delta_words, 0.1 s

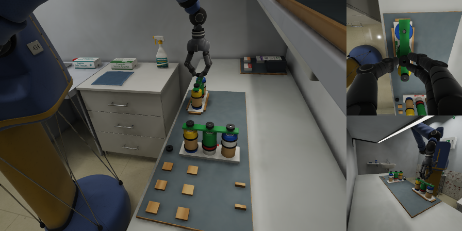R 97 413 982, 0 100 -1, 94 0 -34, 18, tips 0 -24 176, 15 17 178, -15 17 177. Camera 600, -5 56 83, 100 8 0

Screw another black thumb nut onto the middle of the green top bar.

R down 2 tipaway 0 close 15t500514495i500491497m500491497
